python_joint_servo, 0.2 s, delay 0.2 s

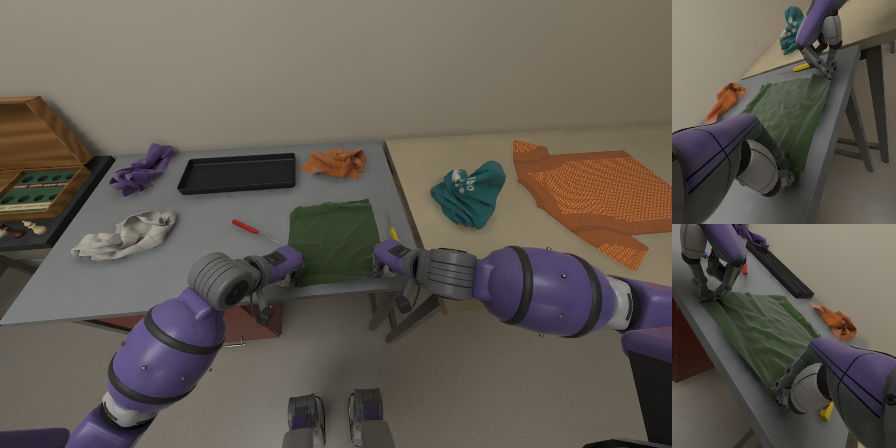R joints 49 60 -71 130 14 -56 55, 353 -137 818, 0 0 -100, 91 42 0, 0, tips 15 49 122, 26 49 125, 5 38 119, -10 43 56. L joints 17 27 -26 127 24 -71 -2, 354 79 816, 0 0 -100, -76 64 0, 0, tips 16 -42 123, 17 -54 124, 7 -45 63, -10 -42 56. Torso joints 465. Base. Head -5 55. Camera 142 -6 1342, 57 -5 -82, -9 -100 0
right.servo_j([0.859, 1.051, -1.241, 2.278, 0.239, -0.985, 0.965])
right.gripper.move(0.000)
right.move_thumb(0.015, 0.049, 0.122)
right.move_index(0.026, 0.049, 0.125)
right.move_middle(0.005, 0.038, 0.119)
right.move_ring(-0.010, 0.043, 0.056)
left.servo_j([0.294, 0.473, -0.456, 2.211, 0.424, -1.234, -0.036])
left.gripper.move(0.000)
left.move_thumb(0.016, -0.042, 0.123)
left.move_index(0.017, -0.054, 0.124)
left.move_middle(0.007, -0.045, 0.063)
left.move_ring(-0.010, -0.042, 0.056)
torso.move(0.465)
base.move(0.000, 0.000, 0.000)
head.move(-0.086, 0.958)

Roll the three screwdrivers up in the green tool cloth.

right.gripper.move(0.031)
right.move_thumb(0.015, 0.019, 0.125)
right.move_index(0.023, 0.073, 0.125)
right.move_middle(0.006, 0.063, 0.124)
right.move_ring(-0.010, 0.040, 0.065)
left.gripper.move(0.017)
left.move_thumb(0.015, -0.023, 0.124)
left.move_index(0.015, -0.070, 0.125)
left.move_middle(0.006, -0.044, 0.073)
left.move_ring(-0.010, -0.040, 0.066)
